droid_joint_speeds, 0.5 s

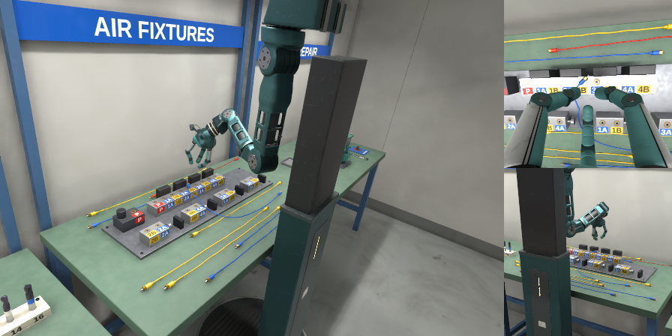R joints 23 -5 119 49 -89 109, 420 -24 175, 27 9 -96, -54 -81 -22, 27, tips 0 -22 153, 18 11 153, -19 11 153. Torso joints 832. Base. Camera -421 887 730, 48 -78 -41, -82 -57 12

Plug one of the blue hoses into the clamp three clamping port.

[-0.47, -0.20, 0.03, -0.49, 0.02, -1.13, 0.82, 0.000, 0.000, 0.000, 0.000, 0.000, 0.000, 0.000, 0.000, 0.000, 0.000, 0.000, 0.000, 0.000]
